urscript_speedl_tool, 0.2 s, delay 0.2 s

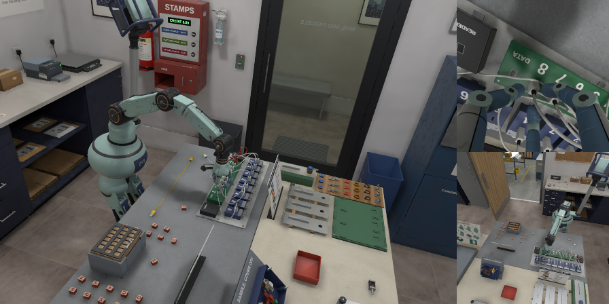R 42 1062 1377, 1 100 0, 32 0 95, 27, tips 0 -21 147, 19 11 147, -19 11 147. Base. Camera 2023, 4 53 85, 100 -8 0

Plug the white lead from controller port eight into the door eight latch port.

speedl(in_tool([0.083, 0.086, -0.178, 0.17, 0.32, 0.58]), a=5)
rq_move(207)
set_thumb([0.000, 0.000, 0.000])
set_index([0.000, 0.000, 0.000])
set_middle([0.000, 0.000, 0.000])
set_base([0.000, 0.000, 0.00])
